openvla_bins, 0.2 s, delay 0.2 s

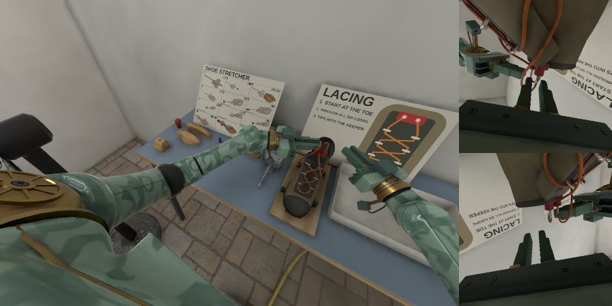R 358 -6 505, -24 -70 68, -97 18 -16, 14. L 278 -29 551, 99 8 -7, 11 -72 68, 14. Base. Camera 573, 0 -69 -72

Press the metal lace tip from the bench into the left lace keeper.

129 129 126 128 127 127 93 127 128 128 128 128 128 33 128 128 128
